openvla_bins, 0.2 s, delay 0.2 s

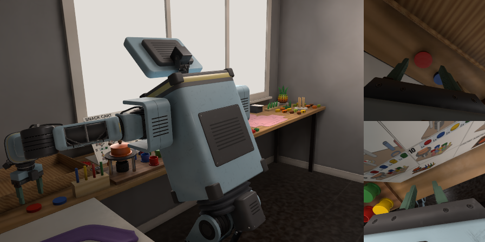R 37 101 1720, 4 97 22, 87 -14 48, 40. L -619 308 1119, 5 97 23, 37 -23 90, 77. Base. Camera 584, -4 -97 -22

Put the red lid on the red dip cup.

128 128 128 128 128 128 93 129 134 129 128 128 128 180 128 128 128
